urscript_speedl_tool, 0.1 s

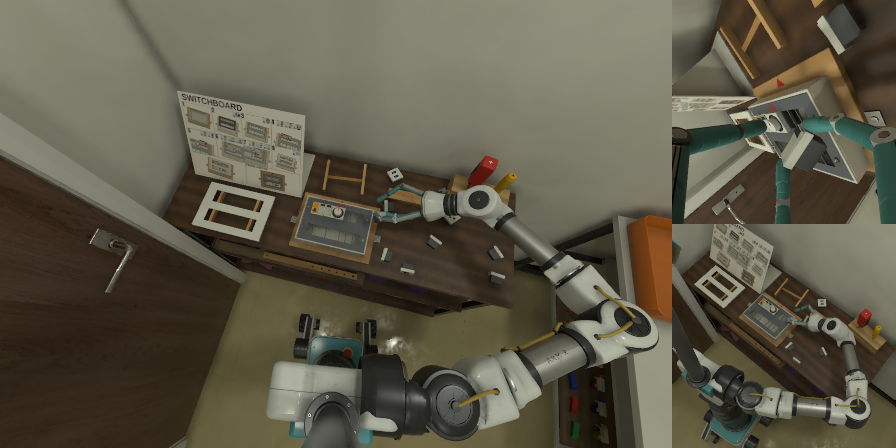R 136 829 369, -79 58 20, 8 41 -91, 45, tips 0 -27 199, 26 14 200, -26 14 200. Base. Camera 955, -1 93 36, 100 1 0

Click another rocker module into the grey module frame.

speedl(in_tool([-0.080, -0.035, 0.190, 0.49, -0.31, -1.81]), a=5)
rq_move(211)
set_thumb([0.000, 0.000, 0.000])
set_index([0.000, 0.000, 0.000])
set_middle([0.000, 0.000, 0.000])
set_base([0.000, 0.000, 0.00])
